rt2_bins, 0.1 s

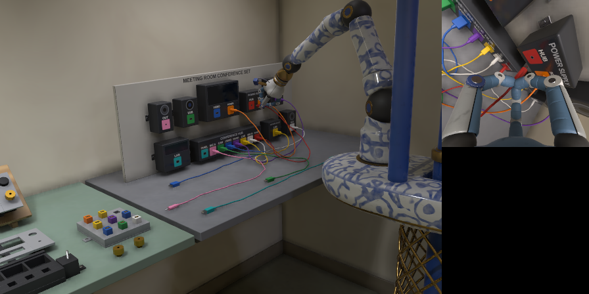R 672 -124 204, 68 -6 -73, 28 -90 33, 1, tips 0 -9 134, 5 3 130, -8 7 134. Base. Camera -556 1262 526, 71 -65 -26, -69 -73 -5

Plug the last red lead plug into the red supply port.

0 129 128 128 128 128 128 252 128 126 129 129 129 129 126 129 129 128 128 128
